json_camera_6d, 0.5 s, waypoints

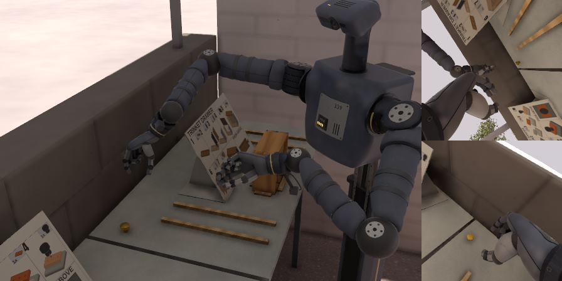R -237 99 1478, -3 98 21, -100 -4 7, 33, tips 15 14 124, 15 80 125, 6 44 75, -10 40 66, -22 39 60. L 38 121 1304, -86 43 -29, 44 29 -85, 21, tips 15 -29 124, 24 -65 125, 6 -65 125, -10 -40 66, -22 -39 59. Base. Camera 946, -3 -89 -45
{"right": {"position": [-0.237, 0.099, 1.478], "rotation": [-0.076, 0.206, -0.976, -0.997, -0.043, 0.068], "gripper": 0.033, "thumb": [0.015, 0.014, 0.124], "index": [0.015, 0.080, 0.125], "middle": [0.006, 0.044, 0.075], "ring": [-0.010, 0.040, 0.066], "little": [-0.022, 0.039, 0.060]}, "left": {"position": [0.038, 0.121, 1.304], "rotation": [0.279, 0.856, 0.434, 0.437, 0.290, -0.852], "gripper": 0.021, "thumb": [0.015, -0.029, 0.124], "index": [0.024, -0.065, 0.125], "middle": [0.006, -0.065, 0.125], "ring": [-0.010, -0.040, 0.066], "little": [-0.022, -0.039, 0.059]}, "base": [0.000, 0.000, 0.000]}

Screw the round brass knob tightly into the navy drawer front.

{"right": {"position": [-0.292, 0.242, 1.489], "rotation": [-0.095, 0.444, -0.891, -0.995, -0.019, 0.097], "gripper": 0.033, "thumb": [0.015, 0.013, 0.124], "index": [0.014, 0.080, 0.125], "middle": [0.006, 0.044, 0.074], "ring": [-0.010, 0.040, 0.066], "little": [-0.021, 0.039, 0.059]}, "left": {"position": [0.038, 0.121, 1.304], "rotation": [0.279, 0.856, 0.434, 0.436, 0.290, -0.852], "gripper": 0.021, "thumb": [0.015, -0.029, 0.124], "index": [0.024, -0.065, 0.125], "middle": [0.006, -0.065, 0.125], "ring": [-0.010, -0.040, 0.066], "little": [-0.021, -0.039, 0.059]}, "base": [0.000, 0.000, 0.000]}
